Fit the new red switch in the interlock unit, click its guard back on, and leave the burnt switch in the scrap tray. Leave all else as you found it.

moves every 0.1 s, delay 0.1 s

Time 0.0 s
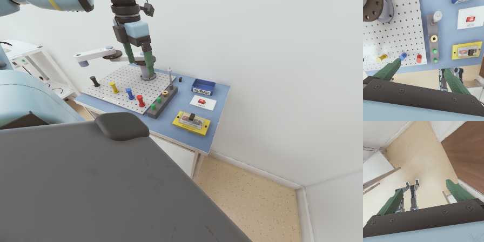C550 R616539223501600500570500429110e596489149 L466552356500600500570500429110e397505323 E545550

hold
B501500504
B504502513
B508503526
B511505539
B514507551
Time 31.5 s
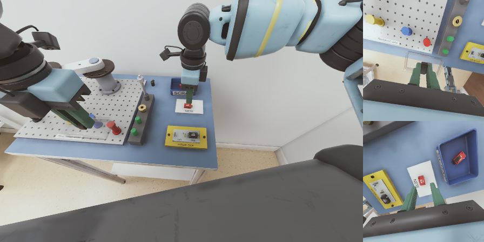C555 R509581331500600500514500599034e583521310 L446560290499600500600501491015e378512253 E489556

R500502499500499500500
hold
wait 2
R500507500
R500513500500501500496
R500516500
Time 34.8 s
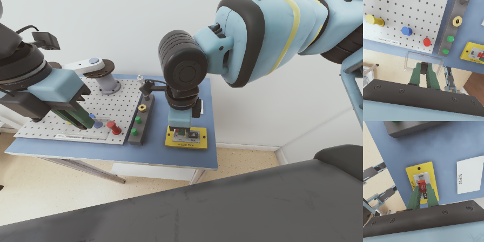C555 R502582297500600500508500600016e578517310 L446560290499600500600501491015e378512253 E489556

R499507500
hold
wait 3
R501501500
R501503500
R501505500
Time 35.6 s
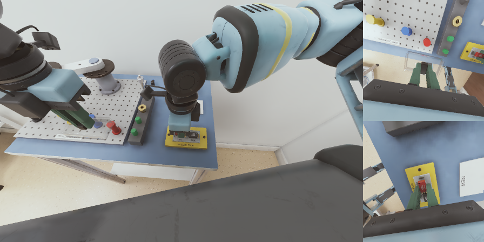C555 R502585297500600500508500600016e577519310 L446560290499600500600501491015e378512253 E489556

R500505500
R500505500
R500505500
R500506500
R500506500
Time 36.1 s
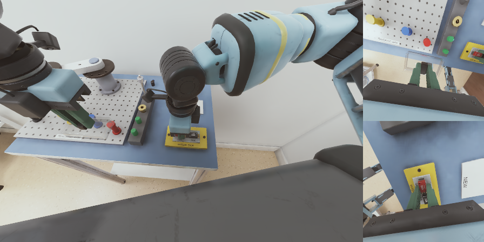C555 R502588297500600500508500600016e577520311 L446560290499600500600501491015e378512253 E489556

R500505500
hold
hold
R500500500500500500500
hold
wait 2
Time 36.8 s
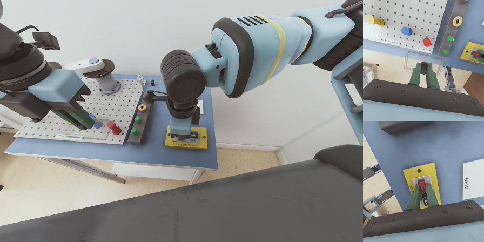C555 R502589297500600500508500600016e577521311 L446560290499600500600501491015e378512253 E489556

R500500500500500500514
hold
hold
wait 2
R500493500
R501484500
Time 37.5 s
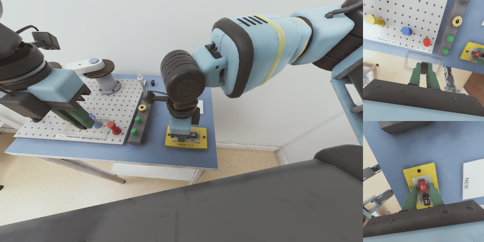C555 R502589297500600500508500600030e577521311 L446560290499600500600501491015e378512253 E489556

R503472501 L507501501
R505463501500500500503 L517502502
R520468505e524483491 L530502504
R538480509 L539503505
R550488512499500500500 L547504506
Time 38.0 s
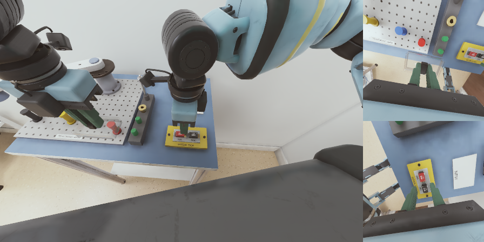C555 R506575298500600500508500600033e583514308 L453561291499600500600501491015e383511259 E489556

R552492513499500500503 L550505507e538492530
R552493512 L550505507e540491527
R551493512 L549505506
R549494512 L549504506
R547495512500500500503e538507473 L549504506
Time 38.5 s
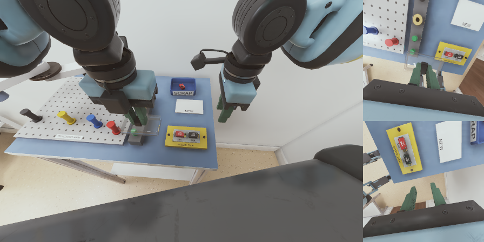C555 R533569305499600500508500600036e610517298 L479564294499600500600501491015e404507274 E489556

R541495510 L548506506500500499500
R533495508 L546508506
R523497506 L536514505e535505511
R516498504 L524521503e523508508
R509499502 L511525502e511510506
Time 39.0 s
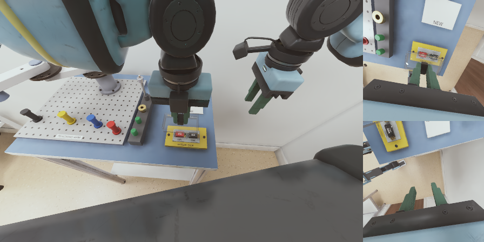C555 R553567310499600500508500600039e626521286 L503568297499600500600501491015e427508283 E489556

L503526501
L500521500
L499516500
L500508500
hold
